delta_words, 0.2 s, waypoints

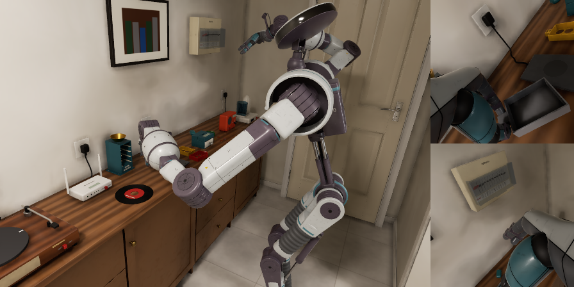R 168 148 1812, -73 68 -6, -5 4 100, 119, tips 21 -14 152, 30 130 154, 6 130 155. L -322 692 1416, -3 100 0, 45 1 -89, 5, tips 21 -41 153, 23 -78 154, 9 -55 79. Base. Camera 771, 2 38 93, 100 -5 0

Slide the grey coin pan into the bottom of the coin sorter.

R right 0 tipaway 0 L right 2 near 10 ccw 10 close 5t501484495i502515495m500500500
